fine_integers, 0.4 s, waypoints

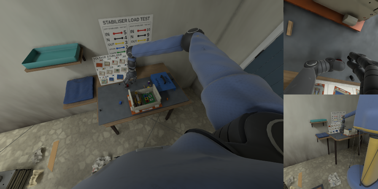R 837 -124 829, -3 12 -99, -25 96 13, 20, tips 0 22 140, 15 66 178, -15 63 179. Base. Head -17 53. Camera 130 -27 1583, 57 -18 -80, -29 -96 0
83686,-12373,82916,3945,-30976,-1964,2041,0,2190,14023,1517,6617,17774,-1517,6344,17864,0,0,0,-2984,9198

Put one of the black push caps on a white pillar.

82436,-13034,90916,3950,-30911,-1966,2061,0,2144,13949,1517,6554,17788,-1517,6371,17860,4,6,7,-3001,9198
